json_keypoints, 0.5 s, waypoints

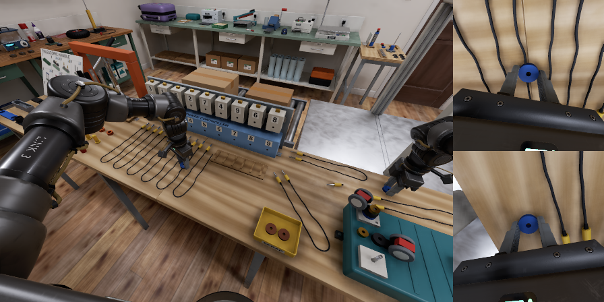R 616 -551 13, 0 0 -100, -96 28 0, 33. L 611 281 13, 0 0 -100, 57 82 0, 35. Base. Camera 131 13 601, 70 11 -70, 16 -99 0
{"right": {"points": [615.9, -551.6, 132.5, 641.0, -558.7, 12.5, 590.1, -544.1, 12.6]}, "left": {"points": [611.3, 281.5, 133.2, 626.6, 303.9, 13.2, 595.3, 259.1, 13.3]}, "base": [0.0, 0.0, 0.000]}

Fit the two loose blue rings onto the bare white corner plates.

{"right": {"points": [615.9, -550.6, 161.2, 625.4, -553.2, 41.2, 605.9, -547.6, 41.3]}, "left": {"points": [611.1, 280.2, 161.0, 616.6, 288.6, 41.0, 604.9, 271.8, 41.0]}}
